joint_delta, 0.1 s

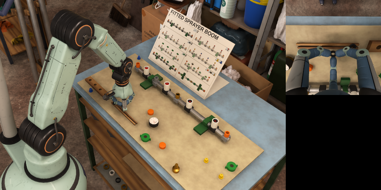R joints -12 18 123 -3 31 -46, 377 80 39, 0 0 -100, 50 87 0, 13, tips 0 -15 132, 13 8 132, -12 7 132. Torso joints 280. Base. Camera -193 -727 1104, 46 54 -71, 76 -65 0

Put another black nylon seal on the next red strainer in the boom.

R523510421509569469487t500503499i496498498m504498498
